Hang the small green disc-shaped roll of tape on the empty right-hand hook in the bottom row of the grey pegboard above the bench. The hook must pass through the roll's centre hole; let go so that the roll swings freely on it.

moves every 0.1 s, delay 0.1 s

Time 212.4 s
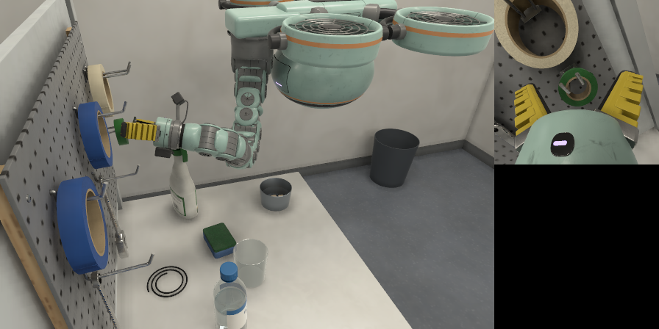C534 R436600432402480498490538592087e500637461

R523495506
R539493510
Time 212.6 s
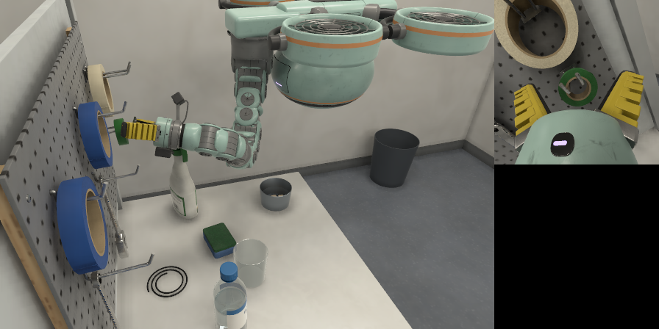C534 R438599433402480498490538592087e502637461

R550493512e541501505
R550492513
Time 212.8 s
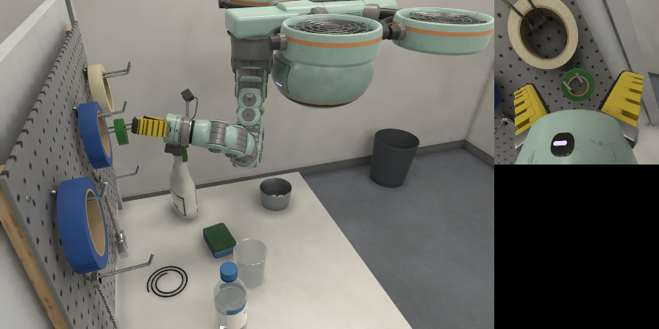C534 R444598434402480498490538592087e506637462

R543493512
R529494508500501500500
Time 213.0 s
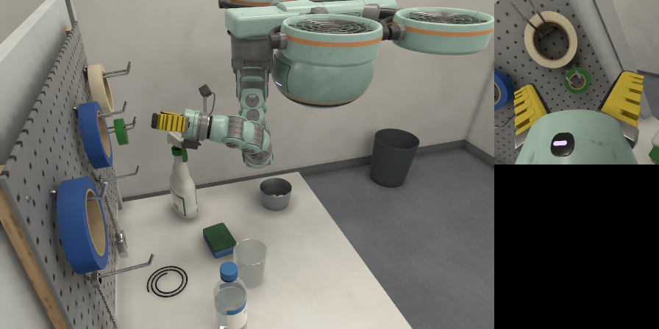C534 R456596438402480497490537592087e517637464

R514497504
hold
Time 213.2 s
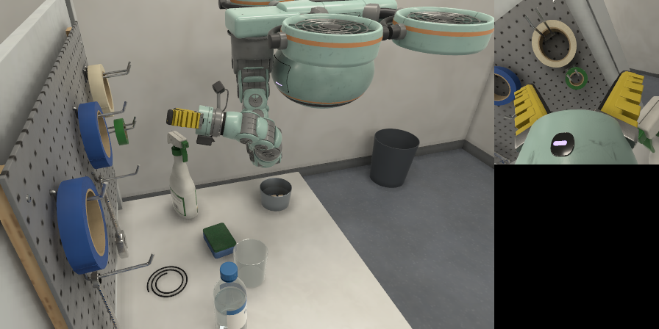C534 R461595439402480498490537592087e520637464

hold
hold
